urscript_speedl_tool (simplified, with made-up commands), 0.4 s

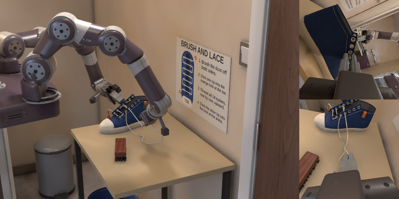R -8 667 1563, -18 62 76, 81 -35 48, 1. L -133 677 1816, 56 11 -82, -40 -83 -38, 8. Base. Camera 782, 0 35 94, 100 1 0

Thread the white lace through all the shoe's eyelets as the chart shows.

right: speedl(in_tool([0.000, 0.000, 0.000, 0.00, 0.00, 0.00]), a=5)
right: rq_move(255)
left: speedl(in_tool([0.000, 0.006, 0.020, 0.00, 0.00, 0.00]), a=5)
left: rq_move(231)
set_base([0.000, 0.000, 0.000])
